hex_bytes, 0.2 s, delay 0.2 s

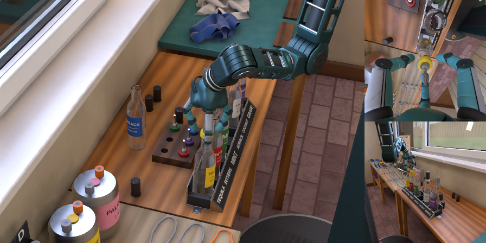R 90 941 1199, 0 100 0, 87 0 -50, 53, tips 0 -35 152, 30 17 152, -29 17 152. Base. Camera 1174, 2 60 80, 100 -3 0

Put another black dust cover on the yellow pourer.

80280269D800800800B47800814802800800800800800800800800800
